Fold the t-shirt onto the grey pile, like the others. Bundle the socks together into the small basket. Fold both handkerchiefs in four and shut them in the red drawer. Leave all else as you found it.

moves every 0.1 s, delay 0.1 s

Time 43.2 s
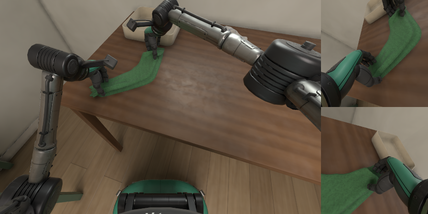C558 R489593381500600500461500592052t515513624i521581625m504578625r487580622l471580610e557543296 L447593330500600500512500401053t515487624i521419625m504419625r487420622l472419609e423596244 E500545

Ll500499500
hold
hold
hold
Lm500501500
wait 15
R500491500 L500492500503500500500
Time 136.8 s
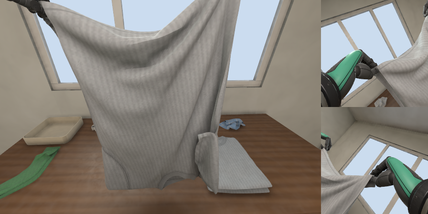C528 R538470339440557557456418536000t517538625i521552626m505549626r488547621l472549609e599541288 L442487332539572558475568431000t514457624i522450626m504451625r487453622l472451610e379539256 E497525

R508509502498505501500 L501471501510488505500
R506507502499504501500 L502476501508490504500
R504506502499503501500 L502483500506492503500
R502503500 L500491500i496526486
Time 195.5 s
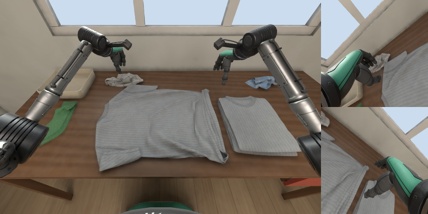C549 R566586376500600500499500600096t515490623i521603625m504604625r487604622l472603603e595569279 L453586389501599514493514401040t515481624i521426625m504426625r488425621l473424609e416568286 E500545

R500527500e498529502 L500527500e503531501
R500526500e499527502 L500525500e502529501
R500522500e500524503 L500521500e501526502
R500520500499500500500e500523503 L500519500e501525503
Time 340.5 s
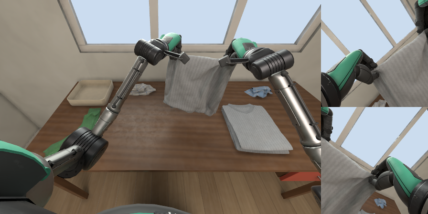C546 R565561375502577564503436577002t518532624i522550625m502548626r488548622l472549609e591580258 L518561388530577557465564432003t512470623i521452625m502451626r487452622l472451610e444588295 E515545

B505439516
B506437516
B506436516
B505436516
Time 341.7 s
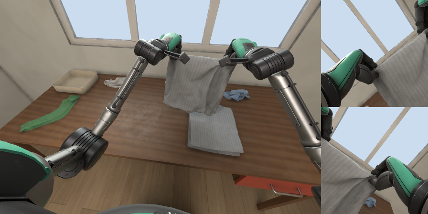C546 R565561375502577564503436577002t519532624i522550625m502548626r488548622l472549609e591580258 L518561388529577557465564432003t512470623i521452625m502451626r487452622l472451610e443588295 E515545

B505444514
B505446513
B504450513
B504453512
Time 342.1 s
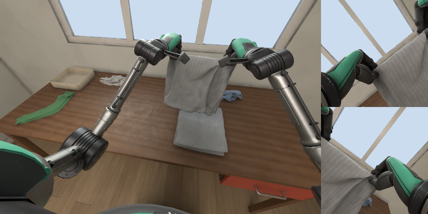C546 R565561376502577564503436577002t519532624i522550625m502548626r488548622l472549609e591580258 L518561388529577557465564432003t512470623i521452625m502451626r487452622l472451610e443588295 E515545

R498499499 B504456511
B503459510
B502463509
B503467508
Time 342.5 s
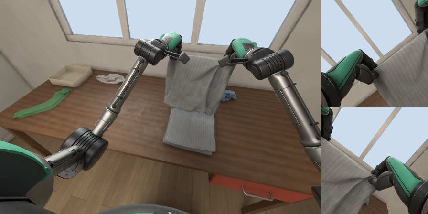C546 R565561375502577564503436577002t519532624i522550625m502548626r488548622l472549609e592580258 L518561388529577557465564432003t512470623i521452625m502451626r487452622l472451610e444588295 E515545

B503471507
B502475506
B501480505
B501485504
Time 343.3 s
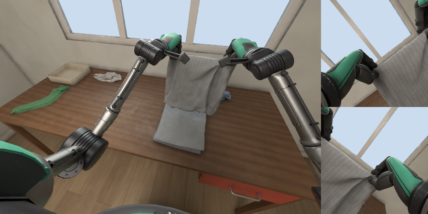C546 R565561375502577564503436577002t519532624i522550625m502548626r488548622l472549609e593580258 L518561388529577557465564432003t512470623i521452625m502451626r487452622l472451610e445588294 E515545

hold
hold
hold
E492499
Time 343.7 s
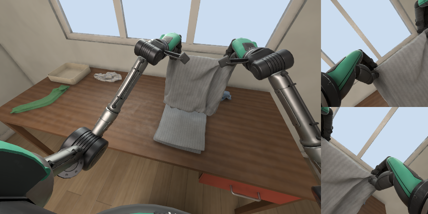C546 R565561375503577564503436577002t519532624i522550625m502548626r488548622l472549609e594580258 L518561388530577557465564432003t512470623i521452625m502451626r487452622l472451610e446588294 E515545

E471495
E448490
E439488
E452490
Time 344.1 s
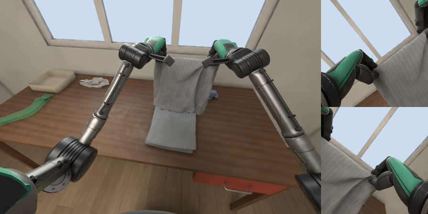C545 R545561382494577564493436577002t519532624i522550625m502548626r488548622l472549609e589580269 L497561388522577561474564428003t512470623i521452625m502451626r487452622l472451610e438588286 E507544

hold
hold
hold
hold
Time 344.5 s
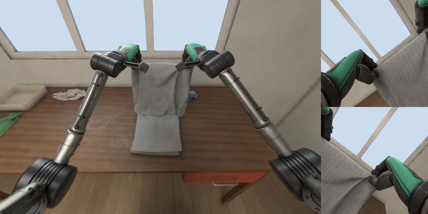C543 R525562387486577562483436575002t519532624i522550625m502548626r488548622l472549609e583581280 L476562386514577563484564425003t512470623i521452625m502451626r487452622l472451610e431589277 E500542

hold
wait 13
R499500508501500500500 L499500508501500500500
R497500518 L497500517
R496501527502500500500 L495500526502499499500
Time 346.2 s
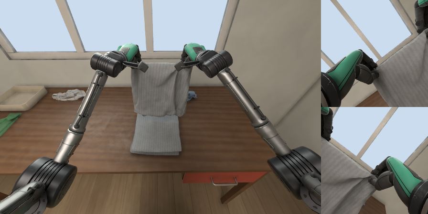C543 R524562389486577563483436575002t519532624i522550625m502548626r488548622l472549609e582581281 L476562389513576563484565426003t512470623i521452625m502451626r487452622l472451610e431589278 E500542

R495502533503501501500 L494501532503498499500e500486514
R494502534504501501500 L494502533504498499500e495483515
R494502531504500501500 L494502531504499499500
R495503527504500501500 L494503527504499499500
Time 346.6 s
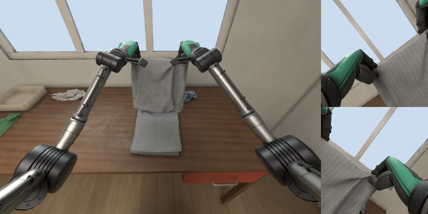C543 R522563403485574566484433572002t519532624i522550625m502548626r488548622l472549609e576577287 L473563402513573567486568428003t512470623i521452625m502451626r487452622l472451610e431583283 E500542

R496504525504501501500 L496504524504499499500
R497505522504501500500 L497504521504499499500e503489509
R497505519504501500500 L497505519504499500500e499489508
R497507516504501501500 L495506516504498500500e501492506
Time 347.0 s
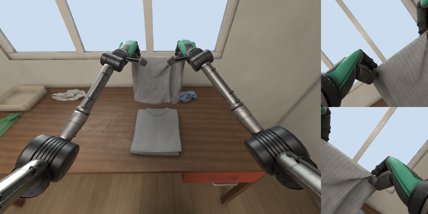C543 R520565414486570569485429569002t519532624i522550626m502548626r488548622l472549609e569574291 L472565413513570570487572431003t512470623i521452625m502451626r487452622l472451610e432578288 E500542

R497507513504501501500 L496507513503498499500e506497504
R498506510504501501500 L499506510503499499500
R499508507504500501500 L499507507504499499500
R500509504503500500500 L499508503t506472490
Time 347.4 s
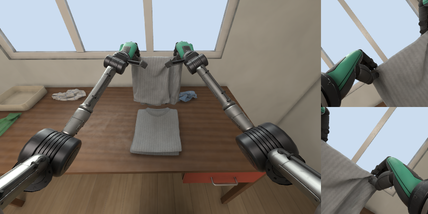C543 R519568419485566573487425565002t519532623i522550626m502548626r488548622l472549609e564573293 L470568418512567574489575434003t512470623i521452625m502451626r487452622l472451610e434575290 E500542

R500511500502501500500 L500511500502499500500
R500515497 L500515497
R500520496 L500520495
R500523494 L500523494
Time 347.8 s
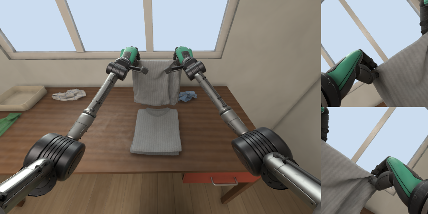C543 R519574419485565575488424563002t519532623i522550626m502548626r488548622l472549609e561575291 L470574418511565575490576436003t512469624i521452625m502451626r487452622l472451610e436578288 E500542

R500524492 L500524493
R501522491 L500522491
R500519490 L500519489
R500516487499500500500 L501516487499500500500
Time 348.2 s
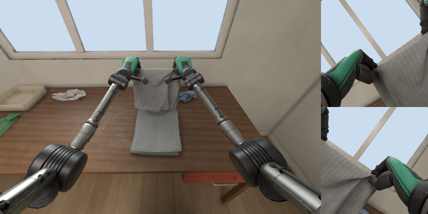C543 R519584416486565575488424563002t519532623i522550626m502548626r488548622l472549609e560581287 L470584415511565575490576436003t512469624i521452625m502451626r487452622l472451610e437583284 E500542

R500515485 L501514485
R500513482498500499500 L500513482499500500500
R501513481 L500513481498500500500
R501513480499500500500 L500513480
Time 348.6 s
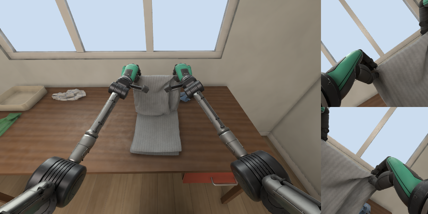C543 R519590409486566574487425565002t519532623i522550626m502548626r488548622l472549609e561587282 L470590408511566574490575435003t512469624i521452625m502451626r487452622l472451610e437589278 E500542

R500513479498500500500 L501512479499500500500
R500513480 L501513480498500500500
R500513481 L501513481
R500514482498500500500 L500514482498500501500
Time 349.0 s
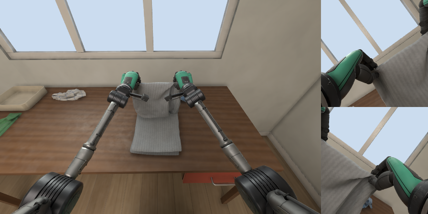C543 R519596401486568572487426566002t519532623i522550626m502548626r488548622l472549609e563593274 L471596400511568573490574433003t512469624i521452625m502451626r487452622l472451610e436595271 E500542

R500515483 L500515483
R500515483498500499500 L501515483499500500500
R501515483 L501515483499500500500
R501514483499499500500e506506486 L500515483498500500500
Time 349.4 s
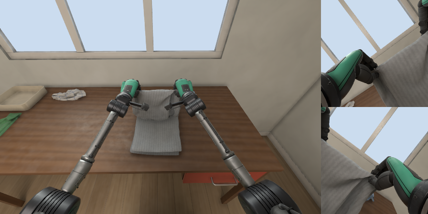C543 R520602393487570571487428568002t519532623i522550626m502548626r488548622l472549609e564598267 L471603392511569571489572432003t512469624i521452625m502451626r487452622l472451610e435599263 E500542

R500515484499499500500e506506486 L500515484498500500500
R500515484498500500500 L501515484
R500516484 L501516484498500500500
R500516484499500499500 L500516484
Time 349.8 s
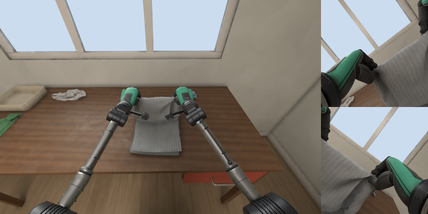C543 R520609386486571569486430570002t519532623i522550626m502548626r488548622l472549609e566601261 L471609385511571570489571430003t512470624i521452625m502451626r487452622l472451610e435603256 E500542

R500516484499500499500 L500515483499500500500
R500516483498500500500 L501515483499500500500
R500515483498500500500 L501515484498500501500
R500516484 L500516484
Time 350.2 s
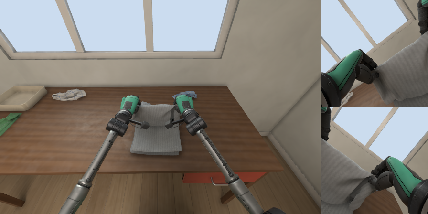C543 R520616379487573567486431571002t519532623i522550626m502548626r488548622l472549609e566604253 L471616378510572568489569428003t512470624i521452625m502451626r487452622l472451610e436605249 E500542

R500516484499500500500 L500516484499500500500
R500516484498500499500 L500516484499500500500
R500515484 L501516484498500500500
R500515484499500500500 L501515484
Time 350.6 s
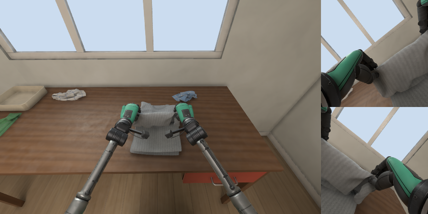C543 R520623372487574566485433573002t519532624i522550626m502548626r488548622l472549609e565606246 L471623371510574567489568427003t512470624i521452625m502451626r487452622l472451610e437607242 E500542

R501516484499500500500 L500515483499500500500
R500516484 L500516483499500500500
R500516484498500500500 L501516484498500500500
R500516484 L501516485
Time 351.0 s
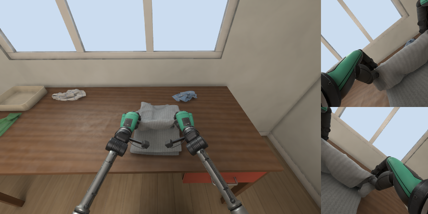C543 R520630365487575565486434574002t519532624i522550626m502548626r488548622l472549609e563607239 L471630364510575565489566426003t512470624i521452625m502451626r487452622l472451610e438608235 E500542

R501516484499500499500 L500516485499500500500
R500516484499500499500 L500517484
R500516485499500500500 L501516484499500500500
R500517485498500500500 L500516485498500501500
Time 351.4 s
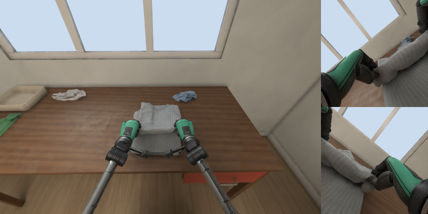C543 R520637358488576563485435575002t519532624i522550626m502548626r488548622l472549609e561608232 L472637357510576564489565425003t512470624i521452625m502451626r487452622l472451610e440608228 E500542

R500517485 L500517485498500501500
R500517485498500499500 L500517485498500500500
R500517485498500499500 L501517485498500500500
R500517485497500500500 L501517485497500500500
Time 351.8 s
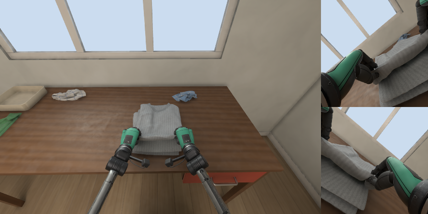C543 R520645351488578561484438577002t519532624i522550626m502548626r488548622l472549609e559608226 L472645350509578562488563423003t512470624i521452625m502451626r487452622l472451610e442608223 E500542

R500516486497500500500 L500516486497500500500
R500513488497500499500 L500513488497500501500
R500509491 L500509491
R500505495498500500500 L500505495498500500500
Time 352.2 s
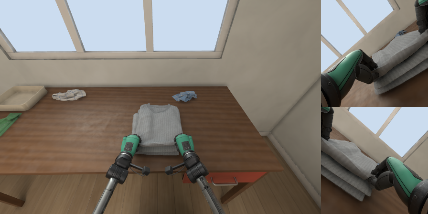C543 R520651346489580558484441579002t519532624i522550625m502548626r488548622l472549609e557608222 L472651345509580559488560421003t512470624i521452625m502451626r487452622l472451610e444607218 E500542

hold
hold
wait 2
E500502
E500513
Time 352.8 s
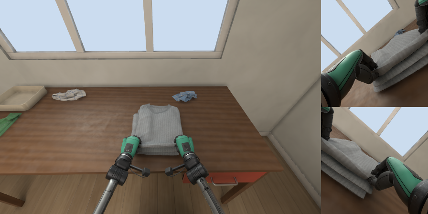C543 R520652345489581557484442580002t519532624i522550625m502548626r488548622l472549609e558608221 L472652344509581558488559420003t512470624i521452625m502452626r487452622l472451610e443607218 E500542

E500528
E500536
hold
hold
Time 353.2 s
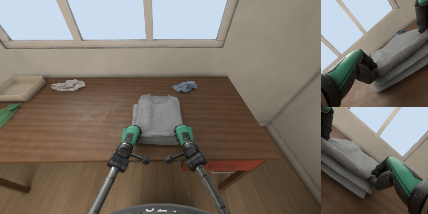C548 R520650346489581557484442580002t519532624i522550625m502548626r488548622l472549609e558606222 L472650345509581558488559420003t512470624i521452625m502452626r487452622l472451610e443605219 E500547

hold
hold
hold
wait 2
R500502498 L500502497
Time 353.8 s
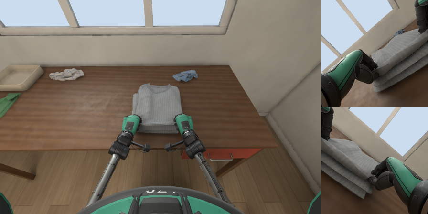C551 R520649347489581557484442580002t519532624i522550625m502548626r488548622l472549609e558605223 L472649346509581558488559420003t512470624i521452625m502452626r487452622l472451610e443604219 E500550

R500505495 L500504495
R501506494 L501506494
R501505494 L501505494
R500503497
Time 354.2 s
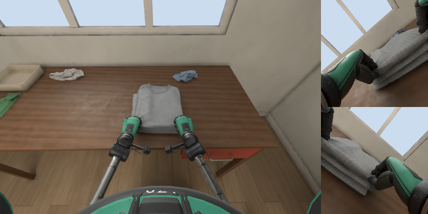C551 R521651345489581557484442580002t519532624i522550625m502548626r488548622l472549609e557605221 L472651344509581558488559420003t513470624i521452625m502452626r487452622l472451610e444604218 E500550

R500502499500500500500 L500502498
hold
L500501500
Rt500527490i497483492m503491495 L500501500500500500500i498516492
Rt498518494i498492496m502498497r499505500l498506501 Lt504480494i499507497m502502498r500495500l499494501
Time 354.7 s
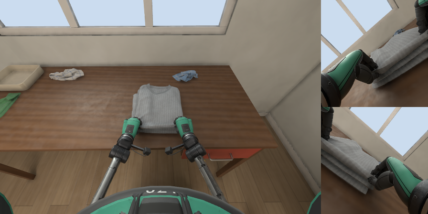C551 R521651344489581558484441579002t519532624i522550625m502548626r488548622l472549609e556604221 L472651343509581558488559420003t513470624i521452625m502452626r487452622l472451610e445604217 E500550

Rt497501499i500512501m501514500r499515501l498514501 Lt503497499i500488501m502487500r500486501l497483501
Rt496489500i500521500m500526501r499527502l500526500 Lt502509500i500479500m500476500r499479500l499477500
Rt497485501i499520500m501520500r500519500l501520499 Lt502513501i500479500m501482499r500479499l501480499
Rt498486501i499516499m501514499r501509498 Lt501514501i499480498m501485499r501487499
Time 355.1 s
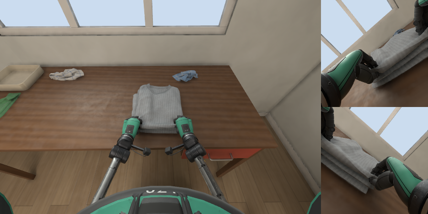C551 R521651344489581557484441580014t517532623i522560626m503561626r486562623l470563610e556604221 L472651343509581558488559420015t514470623i521441626m503439626r487439623l470436611e445604217 E500550

Rt500494500i500507499m501504498r501504498l501505499 Lt500506500i500492499m501494499r501493499l502494499
Ri500502500 Lt500501500i500498500
L500499500r500499500
Lt500499500
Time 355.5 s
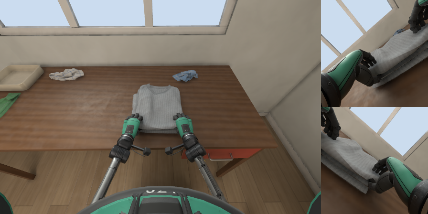C551 R521651344489581557484441580040t515519624i521575625m504574625r487574621l472576609e556604221 L472651343509581558488559420042t515482624i521424625m504425625r487425621l473424609e445604217 E500550

Rt500500501 Li500501500
hold
hold
hold
Rt500501500
hold
hold
hold
Rt500501499
hold
hold
Rt500499500
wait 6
R501497492 L500497492
R502493485 L499493485
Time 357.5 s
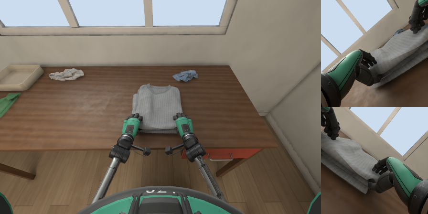C551 R521651344489581557484441579040t515520624i521574626m504574625r487575621l472577609e556604221 L472651343509581558488559420040t515481624i521426625m504425625r487425622l473423609e445604217 E500550

R504488483 L496488483499501500500
R506482486498499499500 L493483486498502501500
R511477493496497499500e549495504 L488478493496503501500e460495498
R515474501494496499500e561492517 L484474500494503501500e447493509
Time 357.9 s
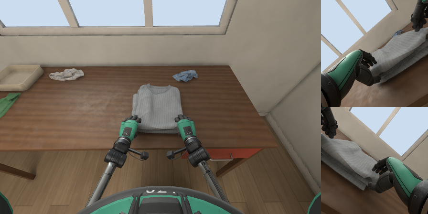C551 R522646338489582557483442580040t515520624i521574626m504574625r487575621l472577609e561603215 L470646337509582557487558419040t515481624i521426625m504425625r487425622l473423609e440602212 E500550

R519472505493496499500e561488523 L481472504493504501500
R520472505493495499500e556483525 L479472505493505501500
R520474505494495498500e551479525 L478474504494505501500
R520475506495495498500 L477475505495505502500
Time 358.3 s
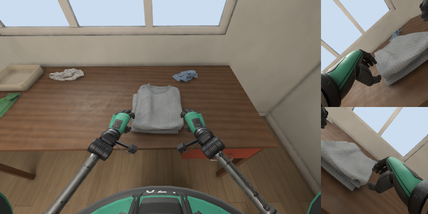C551 R530635338487587548477450584040t515520624i521574626m504574625r487575621l472577609e586598223 L462635337511587548481549415040t515481624i521426625m504425625r487425622l473423609e416598217 E500550

R521478508495494499500 L478478508495505502500
R521480512495494499500 L478480512495505501500
R522481517496494498500 L478481516496506501500
R522482519496494498500 L477482519496506501500
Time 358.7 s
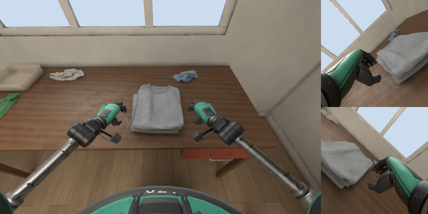C551 R539626342486590540469457585040t515520624i521574626m504574625r487575621l472577609e604587234 L453626340512590541473543414040t515481624i521426625m504425625r487425622l473423609e397588227 E500550

R523483521496495499500 L476483521495506501500
R522484522496495499500 L476484521496505501500
R519488519496496499500 L480487518497504501500
R514492514497497499500 L485492514497503501500
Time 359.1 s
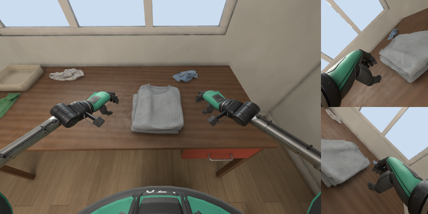C551 R548619350485593534461463585040t515520624i521574626m504574625r487575621l472577609e614574246 L443619348514593534465537414040t515481624i521426625m504425625r487425622l473423609e385573239 E500550

R508496507499498500500 L492495508
R503498502
R500499500
hold
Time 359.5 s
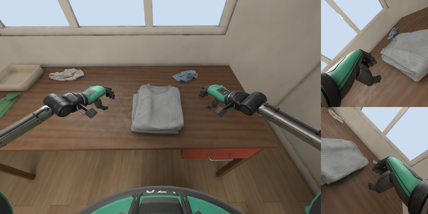C551 R552617354485594531458466584040t515520624i521574626m504574625r487575621l472577609e616569249 L439617352514594531462534414040t515481624i521426625m504425625r487425622l473423609e382568243 E500550

hold
L500500500
R501496500500501500500 L499498499500501500500t500506500i500494500m500494500r500494500l500494500
R502489501500503500500 L497493498499503501500t500509500i500491500m500492500r500491500l500492500
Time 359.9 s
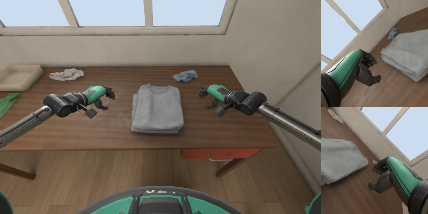C551 R552617354485594531459465584040t515520624i521574626m504574625r487575621l472577609e616569249 L439617352514594531462534414040t515481624i521426625m504425625r487425622l473423609e382568243 E500550

R504480503500505500500 L493488497497505502500l500493500
R506472504500507500500 L490483496495507503500t500504500
R508466505500508500500 L488480495494508504500i500499500r500499500
R508465506500509500500 L488479495493509504500
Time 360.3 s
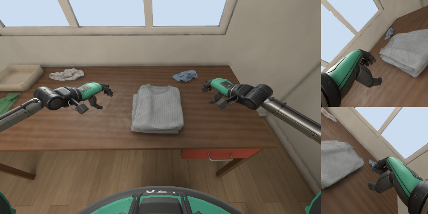C551 R554607356487594532466465587040t515520624i521574626m504574625r487575621l472577609e617568250 L436611350513596525454528416057t515489624i521417625m504417625r487416622l473415609e379561245 E500550

R508465506500509500500 L489479495493509503500
R508465505499509500500 L489479495494509503500
R507469505500507500500 L491482495495508503500
R505476504500506500500 L493486496496506502500
